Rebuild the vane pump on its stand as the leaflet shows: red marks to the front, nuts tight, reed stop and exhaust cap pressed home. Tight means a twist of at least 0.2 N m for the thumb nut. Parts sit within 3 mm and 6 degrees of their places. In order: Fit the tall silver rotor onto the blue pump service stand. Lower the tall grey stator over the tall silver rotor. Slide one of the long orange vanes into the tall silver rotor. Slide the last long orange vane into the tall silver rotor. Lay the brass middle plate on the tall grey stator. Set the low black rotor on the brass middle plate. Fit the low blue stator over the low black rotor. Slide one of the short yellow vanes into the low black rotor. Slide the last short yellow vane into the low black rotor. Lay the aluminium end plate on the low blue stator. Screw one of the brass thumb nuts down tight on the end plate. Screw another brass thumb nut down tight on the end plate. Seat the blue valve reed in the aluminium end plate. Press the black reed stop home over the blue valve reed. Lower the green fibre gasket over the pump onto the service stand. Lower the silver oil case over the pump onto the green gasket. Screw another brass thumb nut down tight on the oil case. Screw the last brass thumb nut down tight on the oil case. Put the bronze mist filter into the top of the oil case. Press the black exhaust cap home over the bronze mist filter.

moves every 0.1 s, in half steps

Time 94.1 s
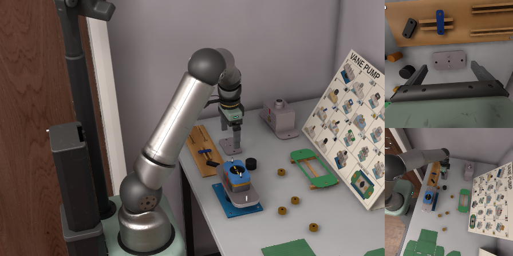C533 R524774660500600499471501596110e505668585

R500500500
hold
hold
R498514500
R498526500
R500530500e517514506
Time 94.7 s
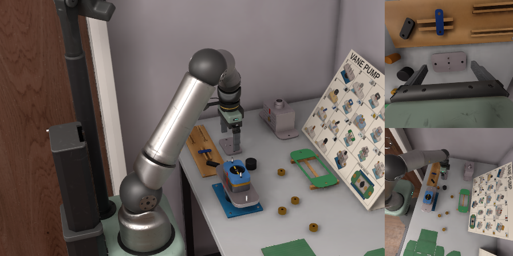C533 R523777660500600500471500596110e506669586

R500528500e517514506
R500526500e510510508
R500518502
R500510500
hold
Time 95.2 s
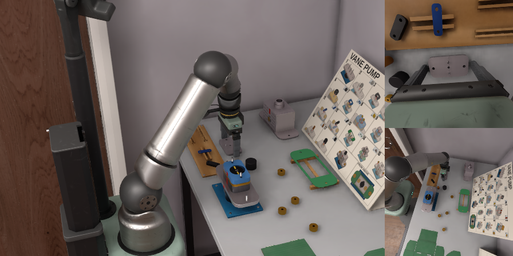C533 R523783660500600500471500596110e509671588

R500500500
R500500500500500500460
R500500500500500500460
R500500500500500500460
R500500500500500500490
R500496500500500500490
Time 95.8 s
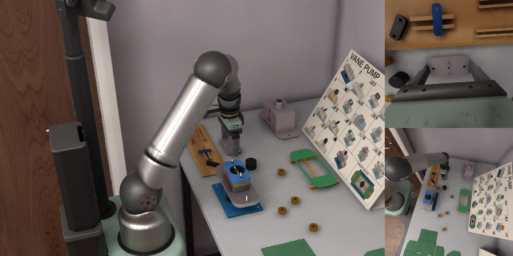C533 R523783660500600500471500596096e509671588

R500482500500500500490
R500466500
R501450494
R501440488
R499438477
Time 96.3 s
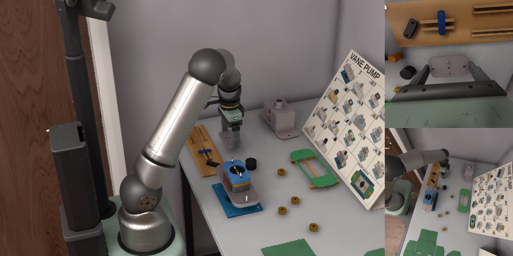C533 R523773658500600500471500596096e504667584

R501442467500502500500
R502448455
R500450443
R501452431
R501458422500502502500
